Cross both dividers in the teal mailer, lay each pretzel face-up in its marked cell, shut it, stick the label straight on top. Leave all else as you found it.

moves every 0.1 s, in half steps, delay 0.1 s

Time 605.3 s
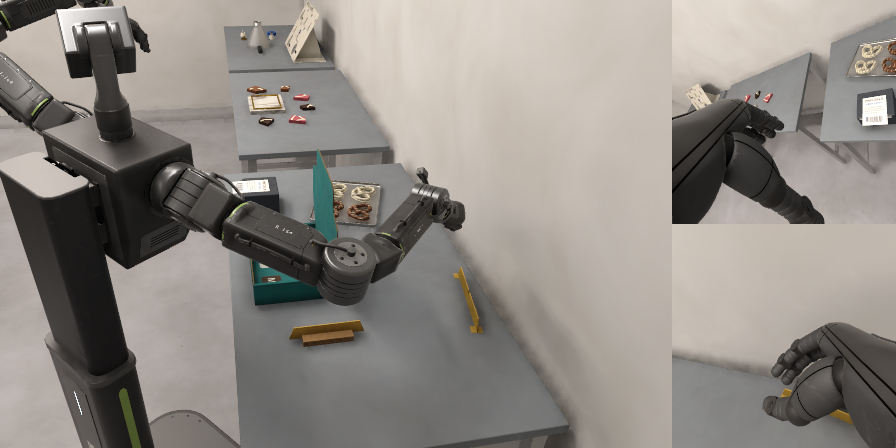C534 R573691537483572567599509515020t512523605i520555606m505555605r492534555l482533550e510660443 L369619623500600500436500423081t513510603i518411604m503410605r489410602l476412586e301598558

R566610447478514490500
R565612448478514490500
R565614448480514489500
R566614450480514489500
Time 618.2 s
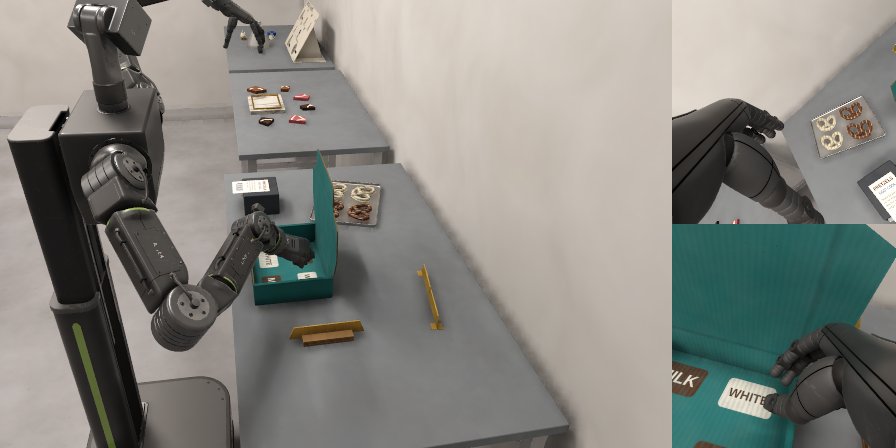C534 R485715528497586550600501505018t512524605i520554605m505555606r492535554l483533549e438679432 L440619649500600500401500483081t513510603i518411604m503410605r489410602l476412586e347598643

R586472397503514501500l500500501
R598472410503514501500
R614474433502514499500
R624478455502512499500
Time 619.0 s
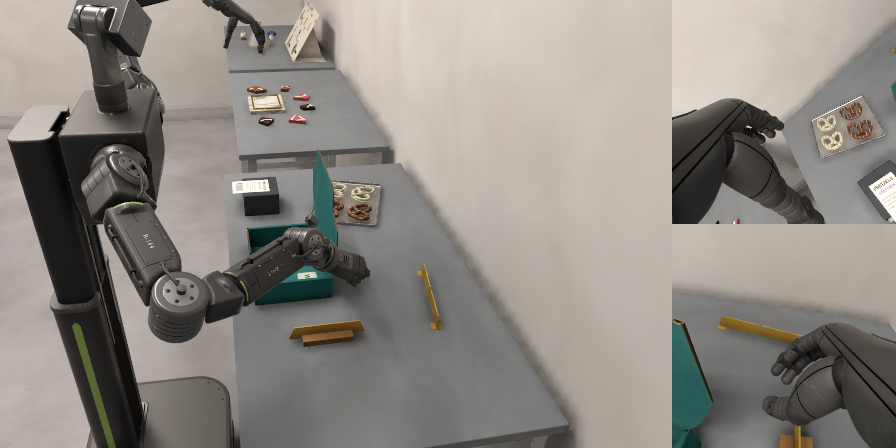C534 R519708505503585553600501492020t513523605i520556605m505556605r492534555l482533550e441670429 L441619649500600500401500483081t513510603i518411604m503410605r489410602l476412586e347598643

R631486542496506498500e590510598
R629486547496506498500
R627486551
R621486552495504499500
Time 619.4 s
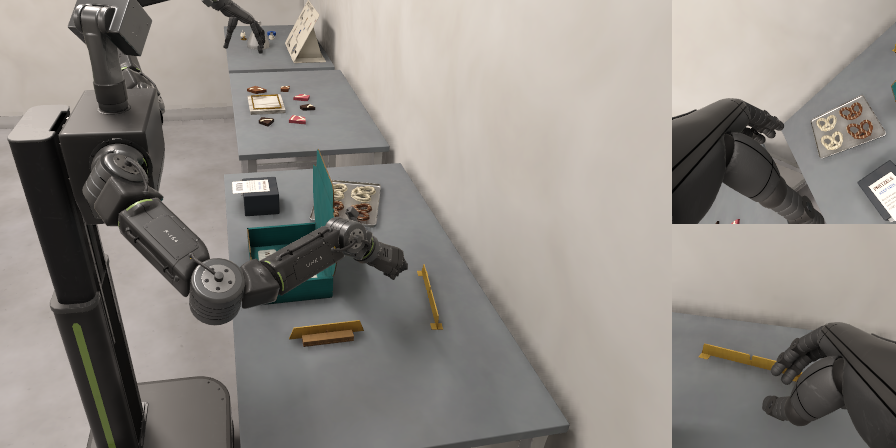C534 R540706510505586552599501489020t513523605i520556605m505556605r492534555l482533550e455672443 L441619649500600500401500483081t513510603i518411604m503410605r489410602l476412586e346598643

R586490540
R546494524496502498500
hold
R499498503
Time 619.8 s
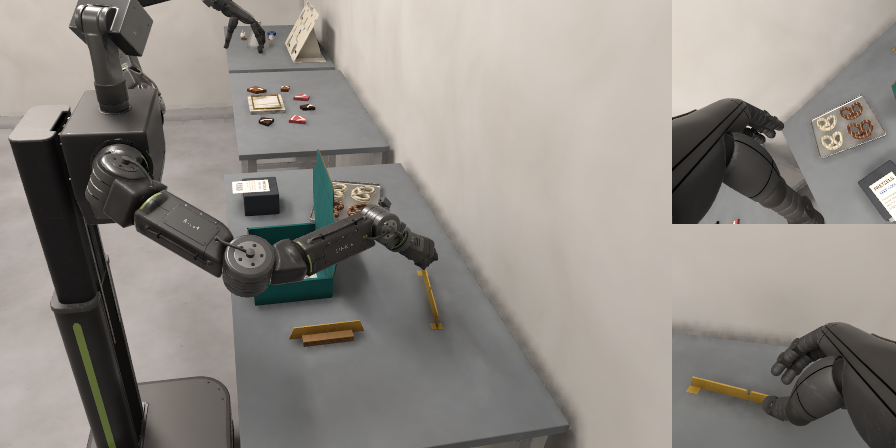C534 R557704517506587550599501487020t513523605i520556605m505556605r492534555l482533550e465670459 L441619649500600500401500483081t513510603i518411604m503410605r489410602l476412586e346598643

hold
hold
hold
hold
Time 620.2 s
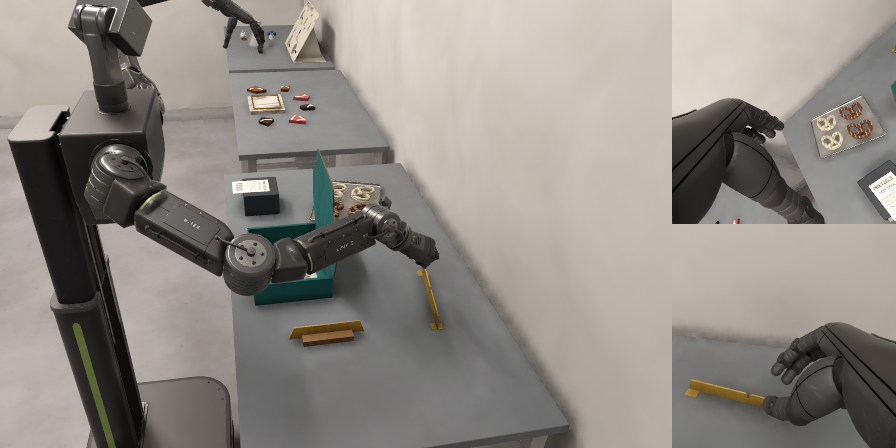C534 R557704517507587549599500487020t513523605i520556605m505556605r492534555l482533550e465670460 L440619649500600500401500483081t513510603i518411604m503410605r489410602l476412586e346598643

R498500501
R498498501
hold
hold
hold
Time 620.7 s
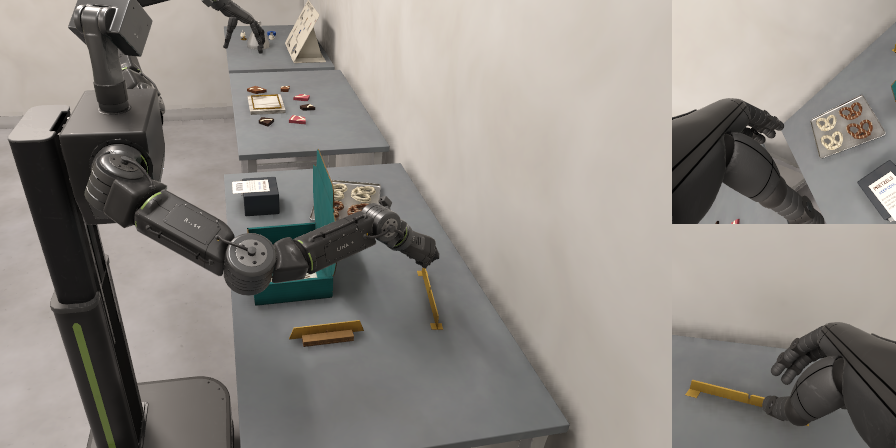C534 R557704517507587549599500487020t513523605i520556605m505556605r492534555l482533550e465670460 L440619649500600500401500483081t513510603i518411604m503410605r489410602l476412586e346599643

B500499501
B504491511
B510479529
B517467545
B519463550
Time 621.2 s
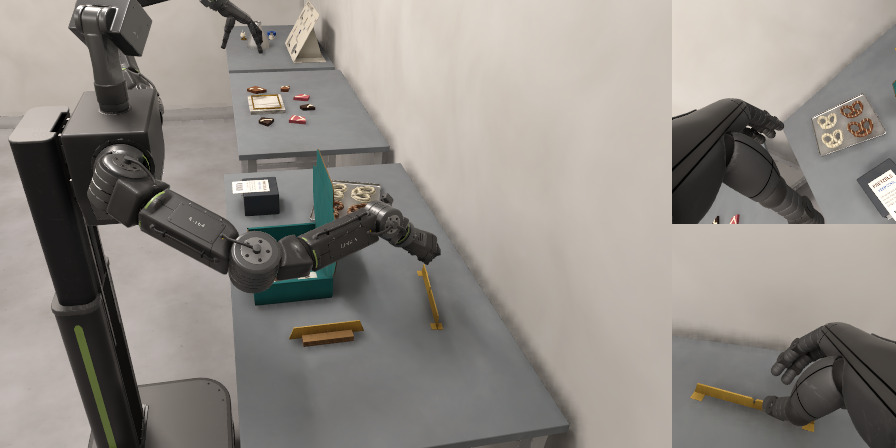C534 R559703522505587549600499491020t513523605i520556605m505556605r492534555l482533550e470670460 L438619649500600499402500479081t513510603i518411604m503410605r489410602l476412586e345598639

B517467544
R499500498 B510479528
hold
hold
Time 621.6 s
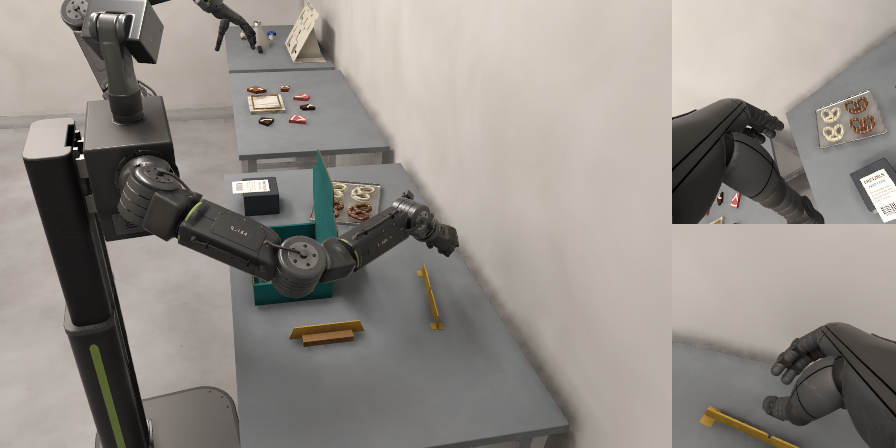C534 R571705531498586550600500503020t513523605i520556605m505556605r492534555l482533550e488670461 L436618642499600500405499468081t513510603i518411604m503410605r489410602l476412586e342598623

hold
hold
hold
hold
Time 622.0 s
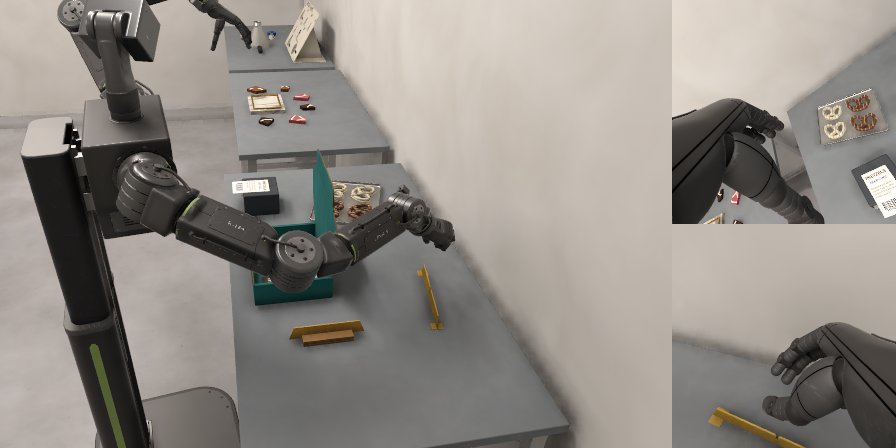C534 R568703533499587549600499503020t513523605i520556605m505556605r492534555l482533550e488670461 L432619645500600499405500467081t513510603i518411604m503410605r489410602l476412586e341599623

hold
hold
hold
hold
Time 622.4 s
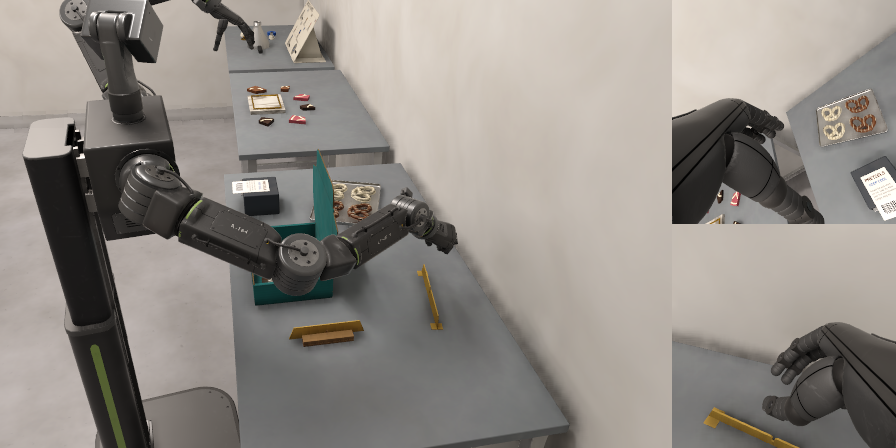C534 R570704532499587550600500503020t513523605i520556605m505556605r492534555l482533550e488670461 L434619644500600500405500468081t513510603i518411604m503410605r489410602l476412586e342599623

hold
hold
hold
R498542497
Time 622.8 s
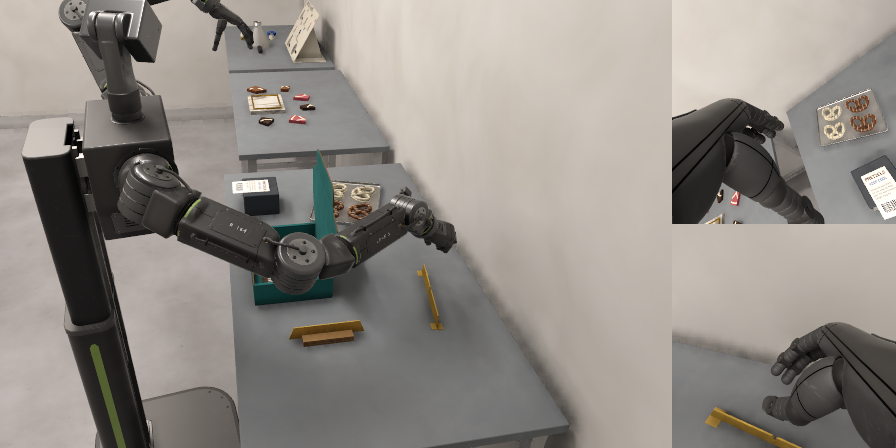C534 R569704532499587550600500503020t513523605i520556605m505556605r492534555l482533550e488670461 L434619644500600500405500468081t513510603i518411604m503410605r489410602l476412586e342598623

R499586494
R499624494
R500628493
R499596494
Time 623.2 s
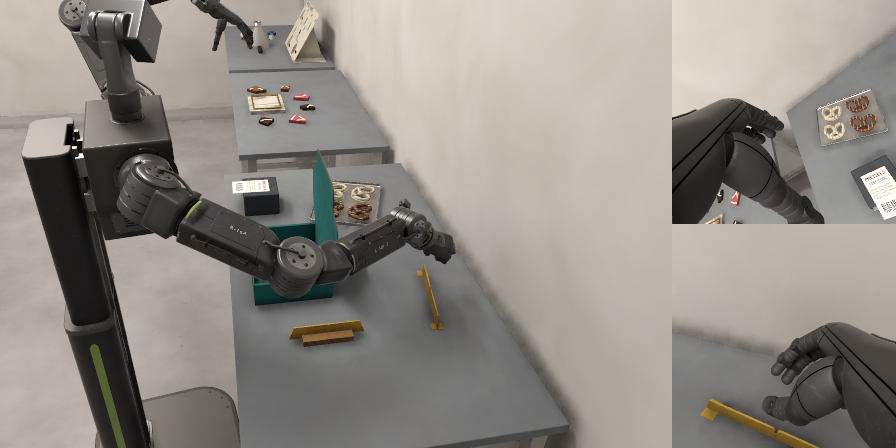C534 R569715532499587550600500503020t513523605i520556605m505556605r492534555l482533550e487674463 L433619644500600500405500468081t513510603i518411604m503410605r489410602l476412586e342599623

hold
R498518497500500500500
hold
hold
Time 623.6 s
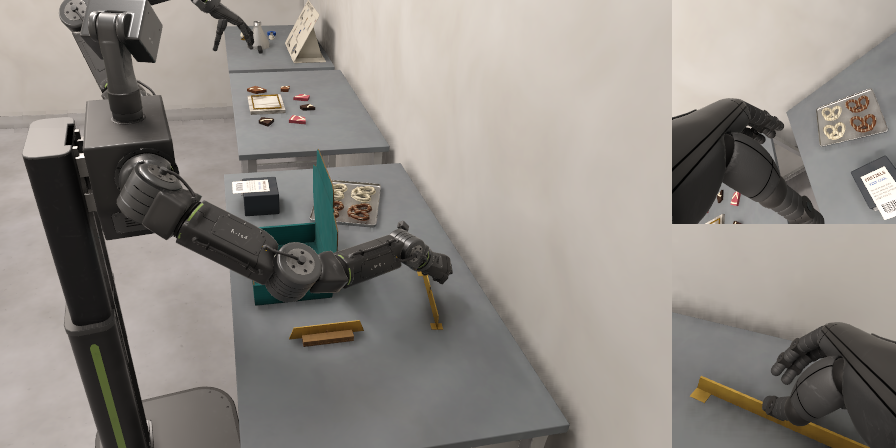C534 R570727531499587550600500503020t513523605i520556605m505556605r492534555l482533550e485679466 L434619644500600500405500468081t513510603i518411604m503410605r489410602l476412586e342599623

hold
hold
hold
hold
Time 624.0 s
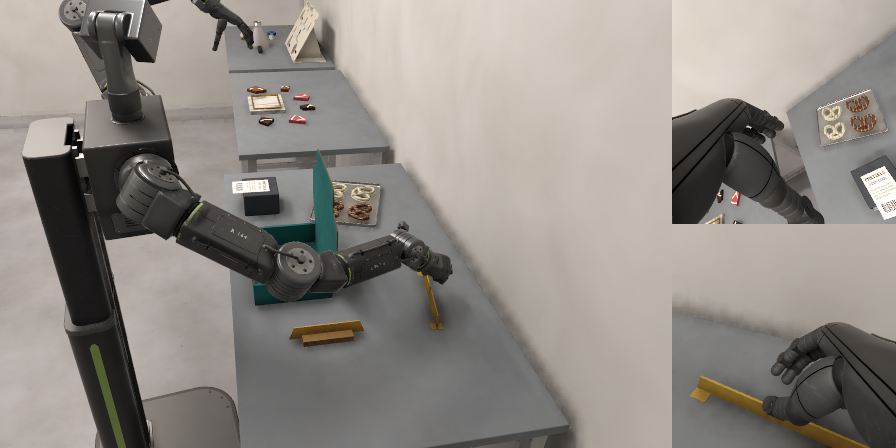C534 R570727531498587550600500503020t513523605i520556605m505556605r492534555l482533550e485679466 L434619644500600500405500468081t513510603i518411604m503410605r489410602l476412586e342598623

R496496498
hold
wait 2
R498532501
R498562504
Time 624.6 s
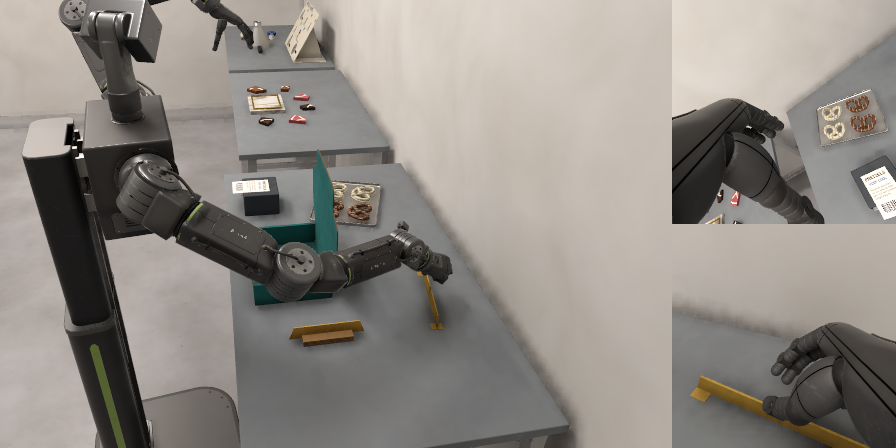C534 R570727531499587550600500503020t513523605i520556605m505556605r492534555l482533550e485679466 L434619644500600500405500468081t513510603i518411604m503410605r489410602l476412586e342598623

R498580504
R497574502
R497550499
hold
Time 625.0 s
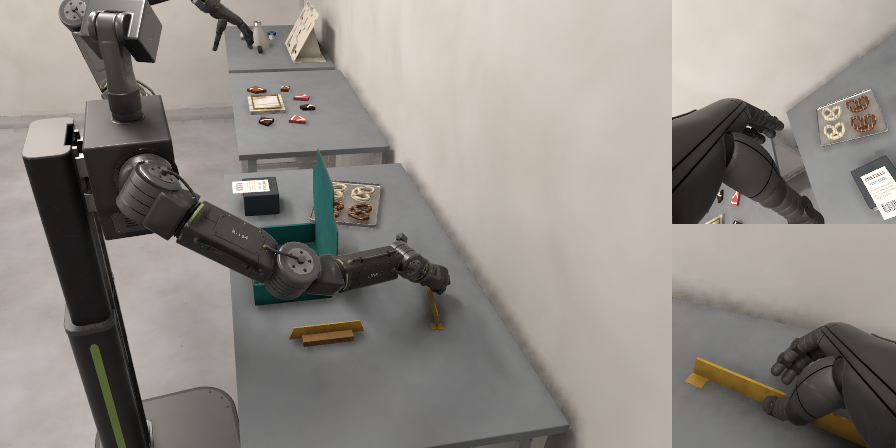C534 R569737532498587550600500503020t513523605i520556605m505556605r492534555l482533550e484682471 L434619644500600500405500468081t513510603i518411604m503410605r489410602l476412586e342598623

hold
hold
Rr500500501
R498502497
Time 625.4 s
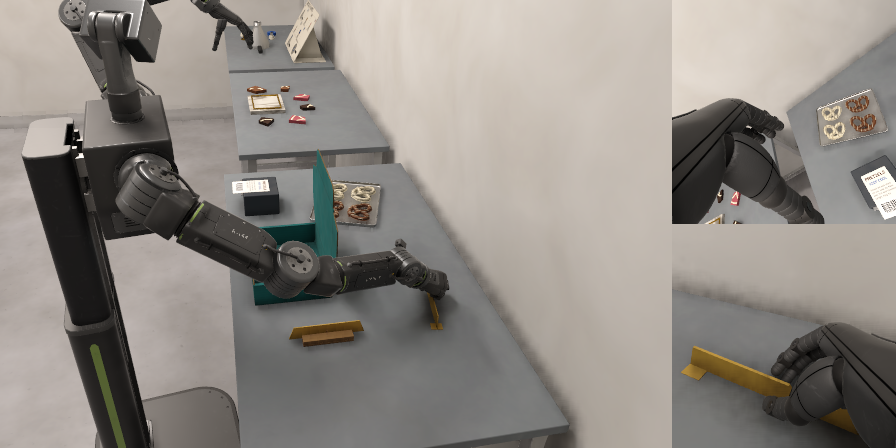C534 R569740532499587550600500503020t513523605i520556605m505556605r492534555l482533550e484683473 L433619644500600500405500467081t513510603i518411604m503410605r489410602l476412586e342598623

Rt500505500i500495500m500495500
hold
Rt500505500i500495500m500495500
Rt500505500i500495500m500494500
Rt500505500i500495500m500495500
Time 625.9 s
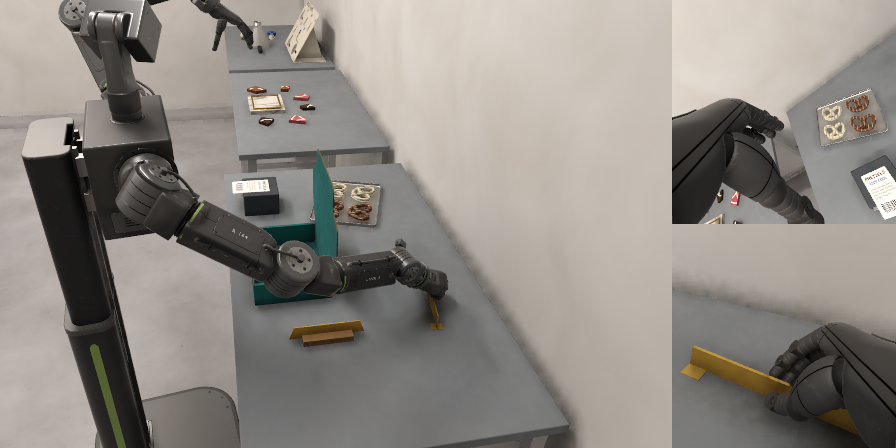C534 R569740532499587550600500503011t513527605i520551605m505551605r492534555l482533550e484683473 L433619644500600500405500467081t513510603i518411604m503410605r489410602l476412586e342598623

Rt500505500i500494500m500494500
Rt500505500i499494500m500494500
Rt500505500i499495500
R498490497t500504498i499498498m500498498
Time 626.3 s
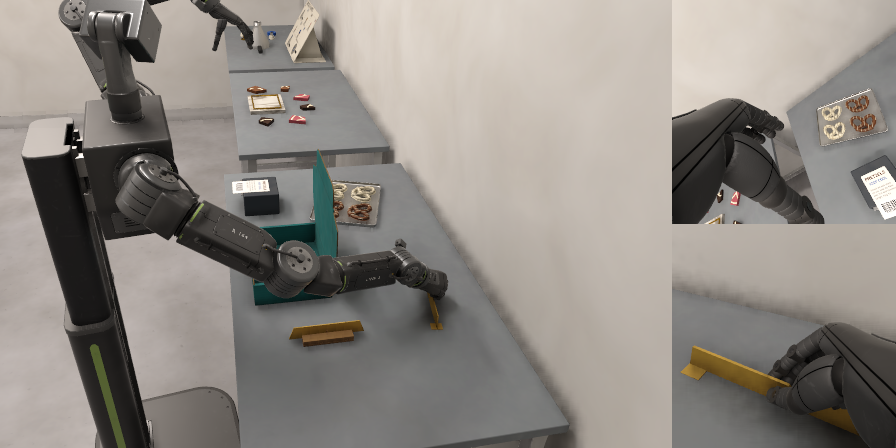C534 R569740532499587550600500503001t513532605i520545606m505545606r492534555l482533550e484683473 L433619644500600500405500468081t513510603i518411604m503410605r489410602l476412586e342598623

R496470498t501511495i499496497m499496496r500501499l500500498
R497440499t502517492i498493496m499493495r500500497e509478467
R497410499t501511495i499496498m499495497l501500498
R498412497i499495498r500500498l501500498
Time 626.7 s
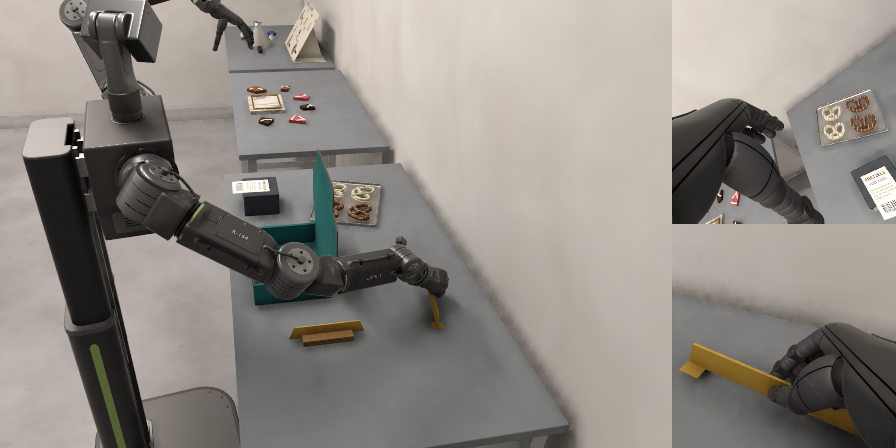C534 R569737532499587550600500503000t513534604i520545605m505545605r492534554l482533549e484682471 L434619644500600500405500468081t513510603i518411604m503410605r489410602l476412586e342598623

R496440498t501512496i498494498m500494497r500500498
Rt502514495i498493498m500493497r500500498l500500498
Rt501510497i499495498m500495498r500500498l500500498
Rr500500498
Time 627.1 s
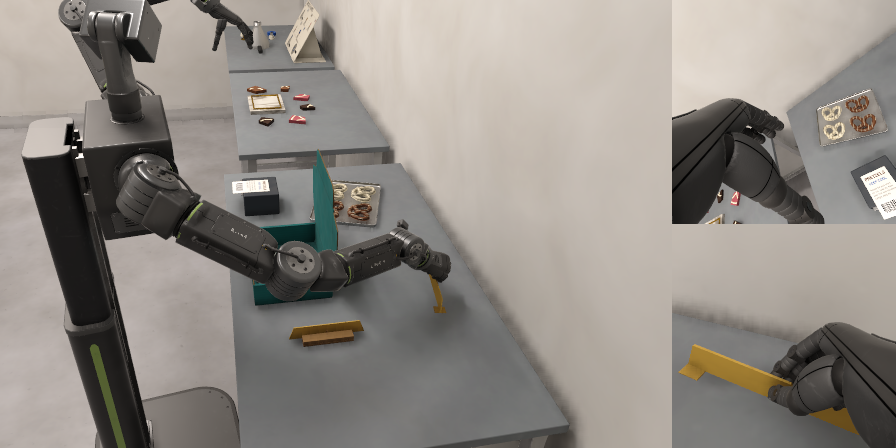C534 R569726532499587550600500503000t513534604i519545605m506545605r492534551l483533547e485678466 L433619644500600500405500468081t513510603i518411604m503410605r489410602l476412586e342598623

Rr500500498l500500498
Rr500500498l500501498 B500501499
B496508489
B491521472
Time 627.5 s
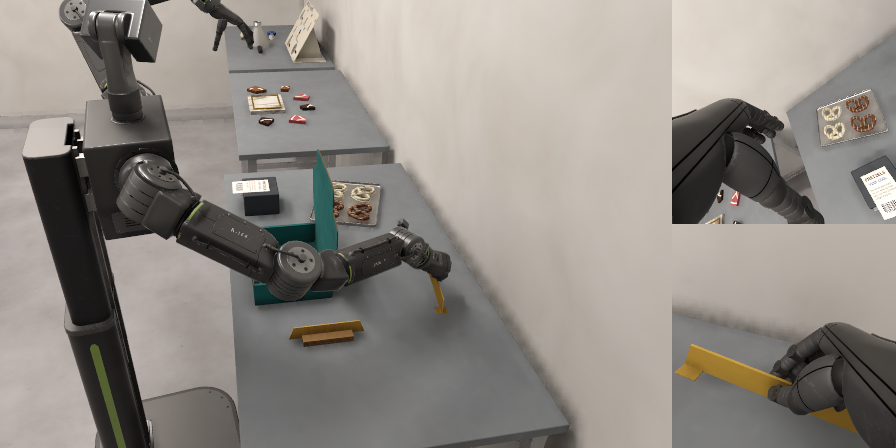C534 R569726532499587550600500503000t512534604i520544605m506545605r492534549l482533544e485678466 L434619644500600500405500468081t513510603i518411604m503410605r489410602l476412586e342598624

R496496500r499501499l500501499 B486533455
B485538448
R492492507500500500500 B486534454
R498498501 B490523469
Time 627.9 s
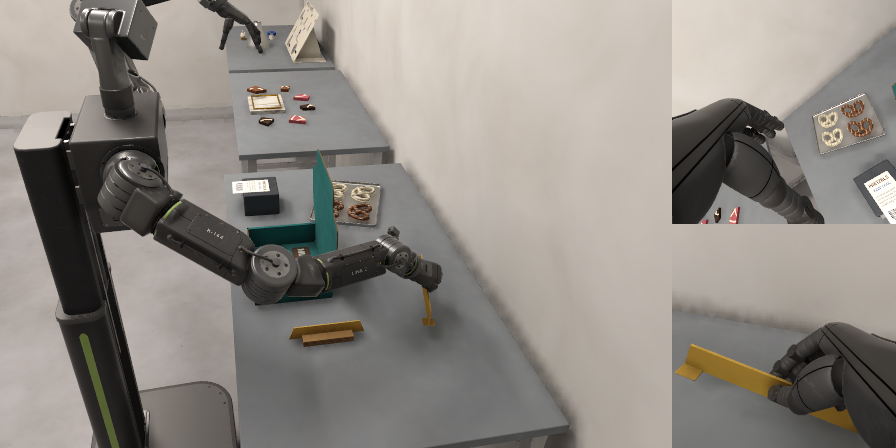C534 R561725520504587550600500492000t512534604i520544605m506545605r492534548l482534543e470678464 L438619646500600500402500478081t513510603i518411604m503410605r489410602l476412586e345599637

Rr500501499l500501500
hold
hold
hold
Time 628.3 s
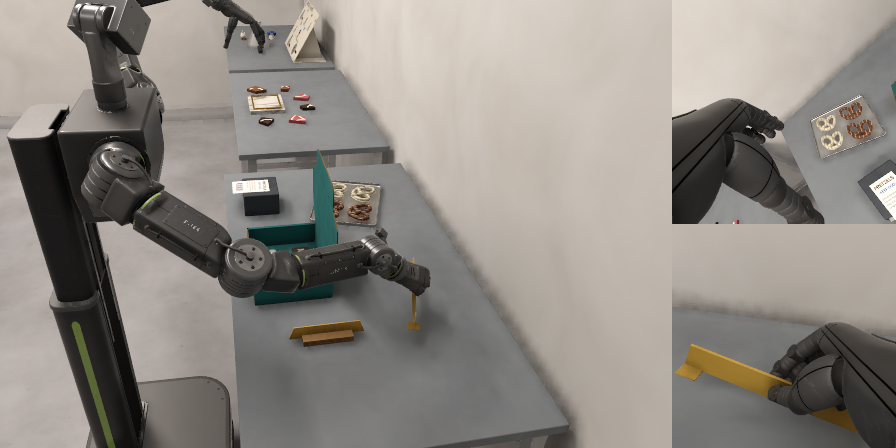C534 R556725516507587550599500487000t512534604i520544605m506545605r491535547l482535543e463678465 L441619649500600500401500483081t513510603i518411604m503410605r489410602l476412586e347598643

hold
hold
hold
hold
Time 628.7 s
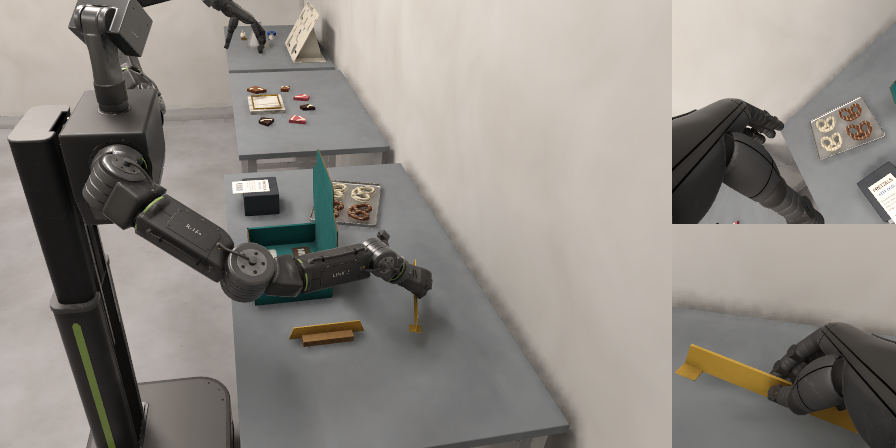C534 R557725516506586550599500487000t512534604i520544605m506545605r491535547l482535543e463678464 L441619648500600500401500483081t513510603i518411604m503410605r489410602l476412586e347599643

hold
hold
hold
hold
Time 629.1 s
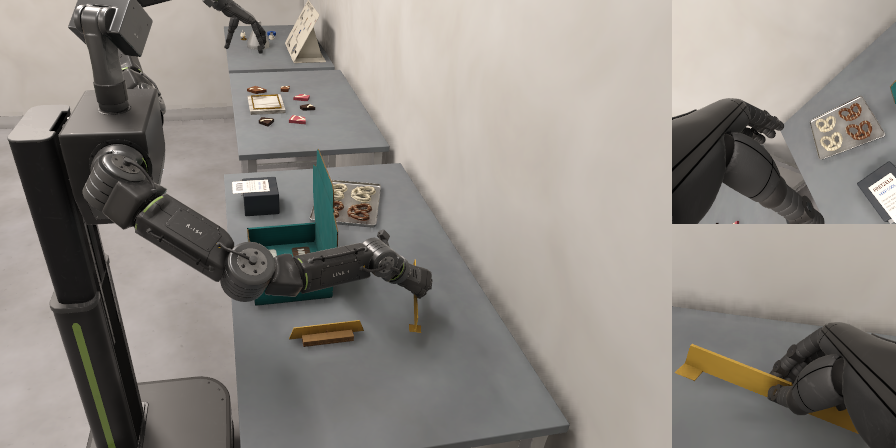C534 R557726516506586550599500487000t512534604i520544605m506545605r491535547l482535543e463678464 L441619648500600500401500483081t513510603i518411604m503410605r489410602l476412586e347598643

hold
R462490471496494500500
R426480441492490502500
R395470415488484503500t502511496m499494497r500501500
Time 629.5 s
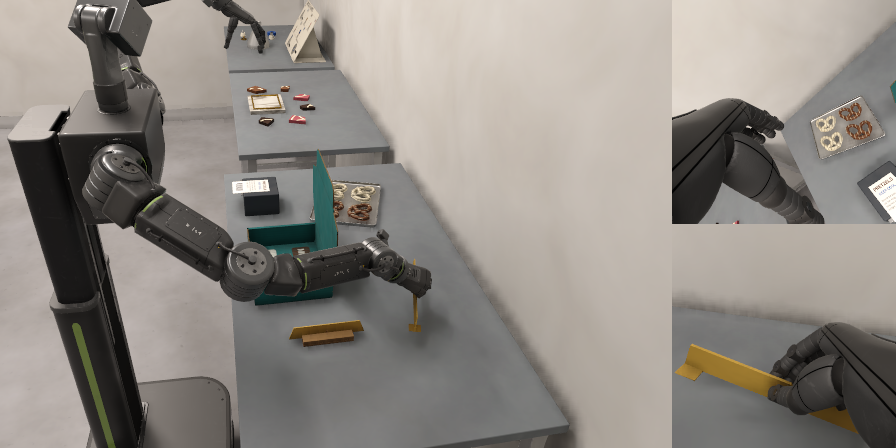C534 R556725515506587550599500487000t512534604i520544605m506545605r491535547l482535543e463678463 L441619649500600500401500483081t513510603i518411604m503410605r489410602l476412586e347598643

R384464408487482505500t502512495m499493496
R381460407484480505500t502514495i498494498m499492496
R381458412485480506500t502515494
R382454416484480505500e421438393
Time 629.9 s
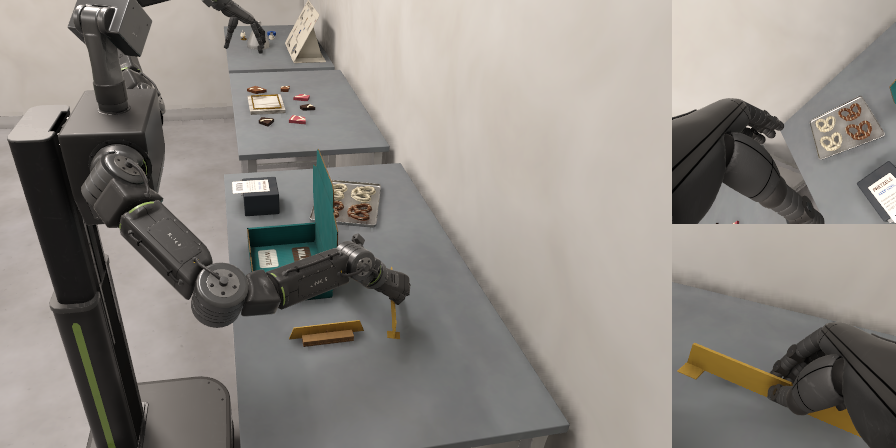C534 R539720501501590543600501495000t513534604i520545605m505544605r492536547l482535543e452676442 L441619648500600500401500483081t513510603i518411604m503410605r489410602l476412586e347598643

R380450422484478505500i498493497
R374444435486478504500
R368444457488478503500
R370450500494482501500
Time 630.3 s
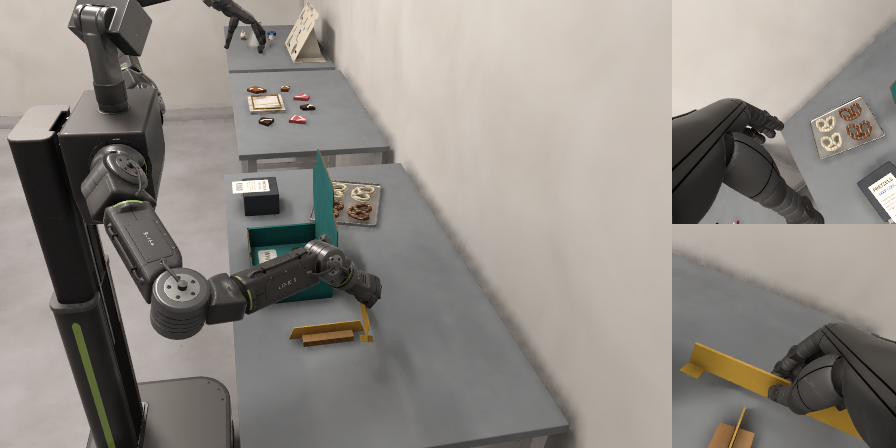C534 R520713489496594535600502506000t513534604i519545605m505544605r492536547l482535543e439666426 L441619648500600500401500483081t513510603i518411604m503410605r489410602l476412586e347598643

R377462544499486498500
R393480586505490497500
R409494614507494496500
R424508628510496497500
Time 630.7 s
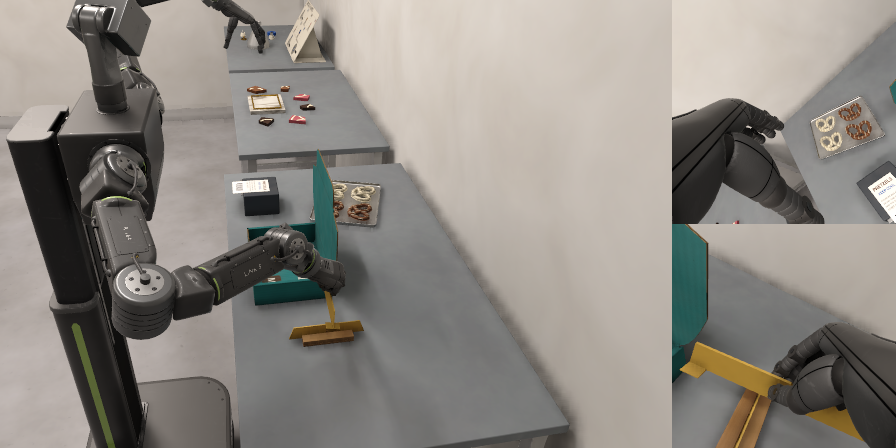C534 R503707490494595532599502514000t513534604i519545605m505544605r492536547l482535543e429658419 L441619648500600500401500483081t513510603i518411604m503410605r489410602l476412586e347598643

R435516635511498496500t501514494
R441524637513500495500e550582559
R445528639513500495500e553590571
R447532640513500495500
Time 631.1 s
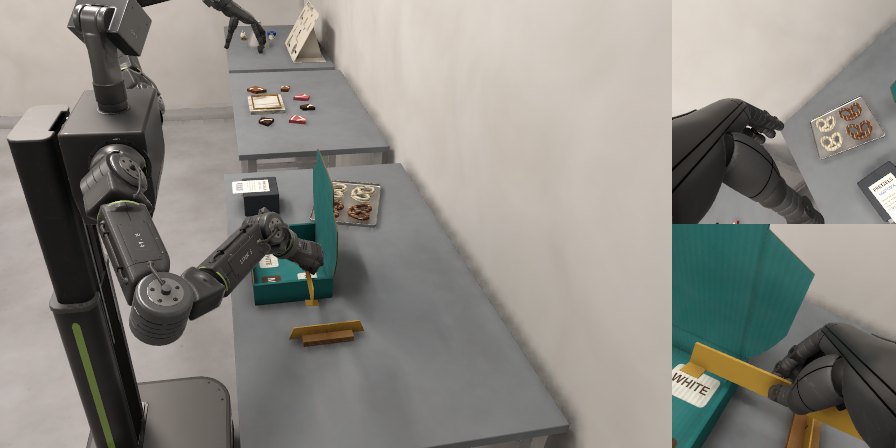C534 R490709513496593537599498516000t513534604i519545605m505544605r492536547l482535543e435668424 L441619648500600500401500483081t513510603i518411604m503410605r489410602l476412586e347598643

R451534638511500496500
R454536638511500496500t500511496i500494498m500494497
R454538638510500497500t500509497i500495498m500495497
R454540638510500497500e520588621
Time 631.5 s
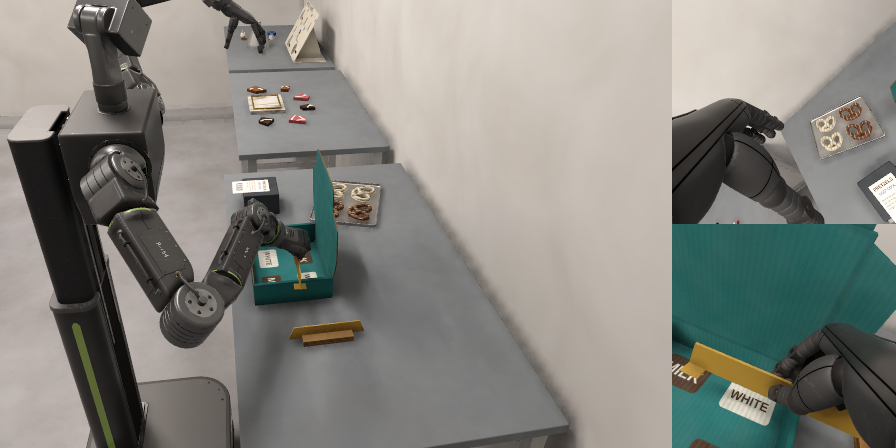C534 R482714536498590543599495516000t512534604i519545605m505544605r492536547l482535543e443684439 L441619648500600500401500483081t513510603i518411604m503410605r489410602l476412586e347598643

R456538630510500497500t500511495m499494496e512576616
R467528594t501513495m499493496
Rt501515494i498494498m499492496
hold
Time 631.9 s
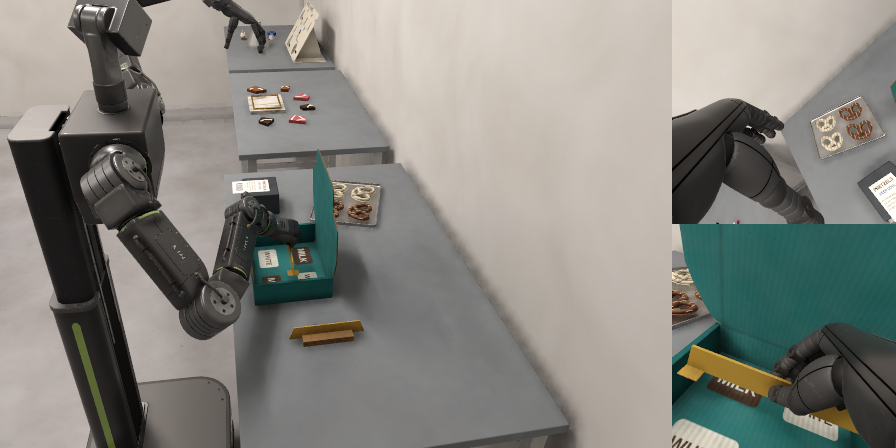C534 R475721557500588547599492515000t512534604i520545605m506544605r492536547l482535543e445697458 L441619649500600500401500483081t513510603i518411604m503410605r489410602l476412586e347598643

Rt500509497i499496499m499495498
Rm499494497
R499498498
R499514498502498499500
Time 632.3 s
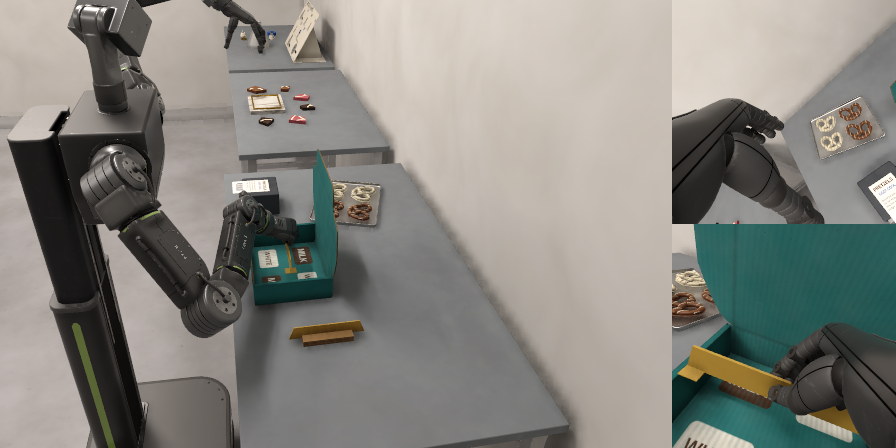C534 R475721559500588548599492515000t512534604i520545605m505544605r492536547l482535543e445698460 L441619648500600500401500483081t513510603i518411604m503410605r489410602l476412586e347598643

R501542495505496497500
R502566492505496497500
R501574490
R499572494503498498500e475514494
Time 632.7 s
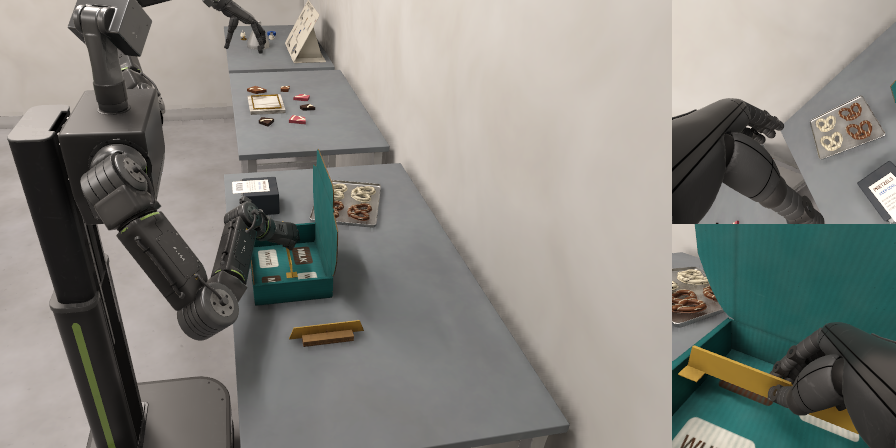C534 R475726559500587549598491516000t512534604i520545605m506544605r492536547l482535543e443700458 L441619649500600500401500483081t513510603i518411604m503410605r489410602l476412586e347598643

R498568497
R499554498
R496534498
hold
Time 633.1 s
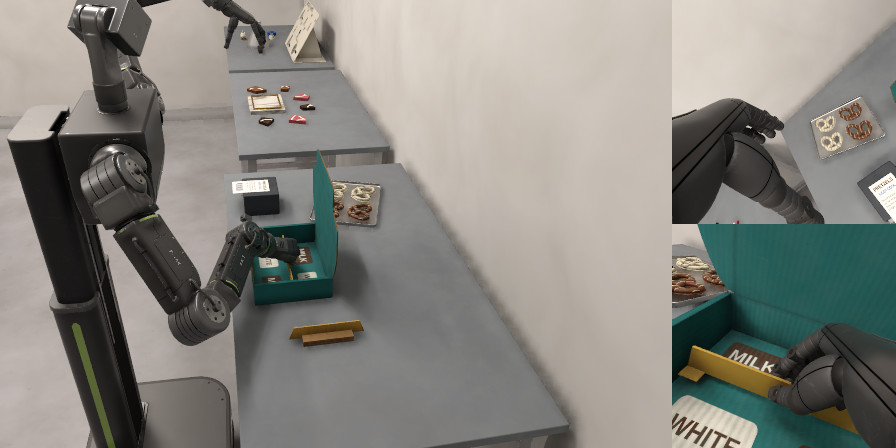C534 R475738559500586550598490517000t512534604i520545605m506544605r492536547l482535543e439702457 L441619649500600500401500483081t513510603i518411604m503410605r489410602l476412586e347598643

R498504497
hold
hold
hold
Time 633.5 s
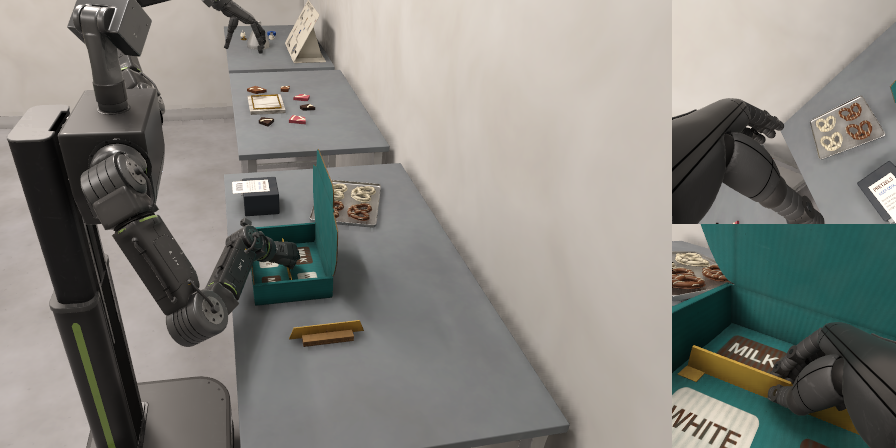C534 R475740559500586550598490517000t512534604i520545605m506544605r492536547l482535543e438702457 L441619649500600500401500483081t513510603i518411604m503410605r489410602l476412586e347598643

Rt501507497i499497498m499496498
Rt500503499i500499499m500499499
R499498498t500499500i500501500m500501500
Rt500499500i500501500m500501500
Rt500498500i500502500m500502500
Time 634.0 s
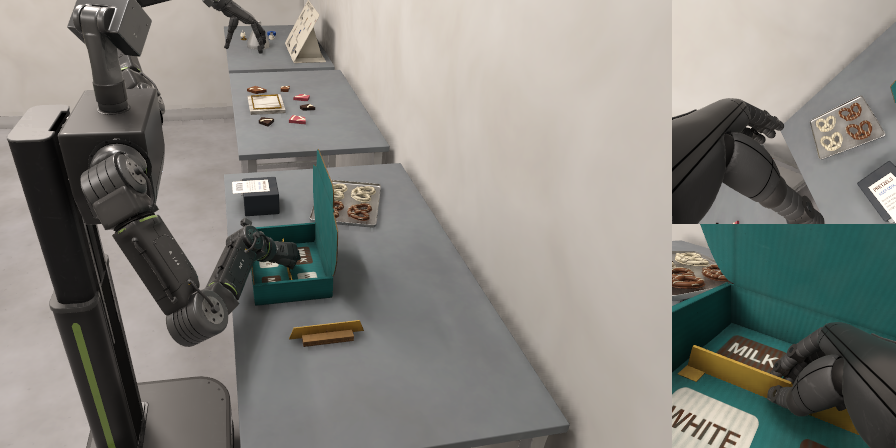C534 R475740559500586550598490517000t512533604i520545605m505545605r492536547l482535543e438702457 L441619649500600500401500483081t513510603i518411604m503410605r489410602l476412586e347598643

Rt500498500i500503500m500502500
Rt500494500i500507500m500506500r500499501l500499501
Rt500495500m500506500r500500503l500500502
Ri500504500r500499503l500499503
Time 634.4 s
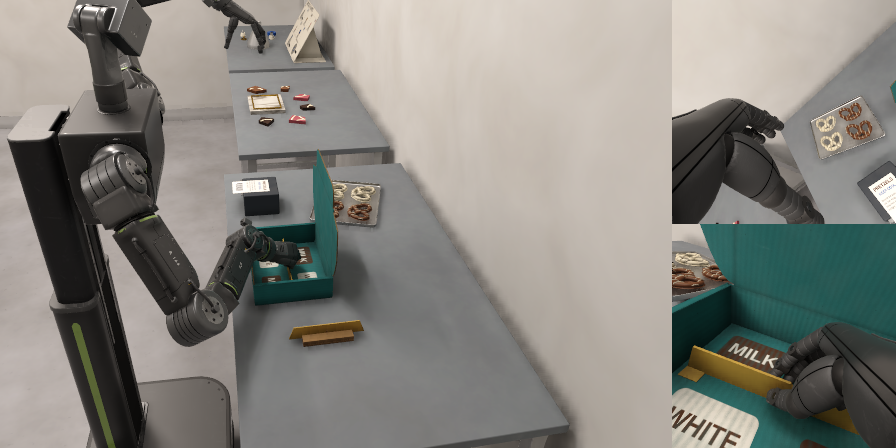C534 R475739559500586550598490517006t512530604i520549605m505548605r492536547l482535543e438702457 L441619649500600500401500483081t513510603i518411604m503410605r489410602l476412586e347598643

Rr500497504l501498503
Rr500498505l501498504
hold
R498492497r500501503
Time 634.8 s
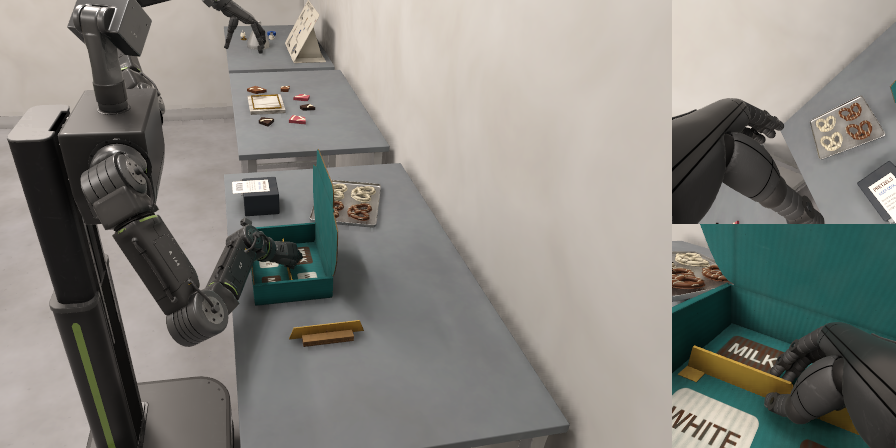C534 R475739559500586550598490517014t512526604i520553605m505552605r492533552l482533547e438702457 L441619649500600500401500483081t513510603i518411604m503410605r489410602l476412586e347598643

R499462491497496499500r500500502l500500502
R502430480496488500500r500500502
R509410453487470501500r500500501
R515410422478450501500e560382416
